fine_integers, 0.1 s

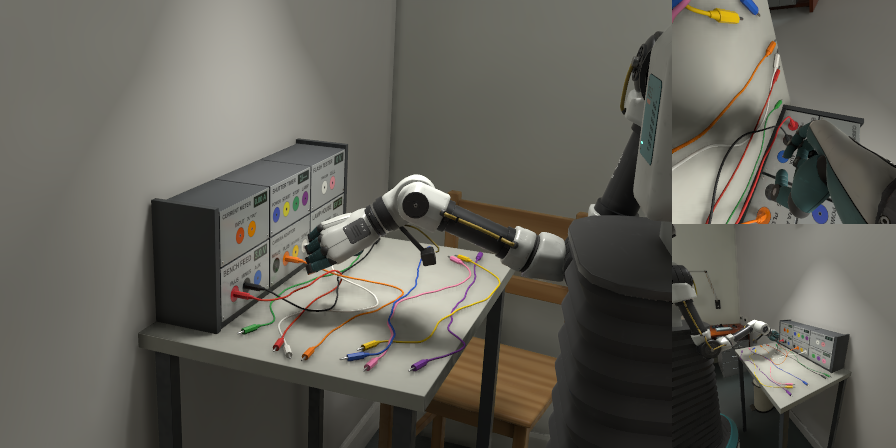R 559 -268 82, 62 -46 -63, 55 83 -7, 7, tips 17 31 107, 18 63 108, 6 43 74, -10 40 66, -21 39 59. Base. Camera 296 1158 621, 15 -94 -30, -99 -17 2
55869,-26779,8189,6143,22023,-3900,733,1733,3082,10653,1791,6315,10786,622,4314,7373,-966,3997,6623,-2125,3933,5939,0,0,0

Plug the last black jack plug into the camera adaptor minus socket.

52347,-30907,7593,7612,21768,-4079,742,1735,3062,10656,1784,6323,10783,618,4315,7384,-967,3997,6626,-2112,3914,5906,19,1,0
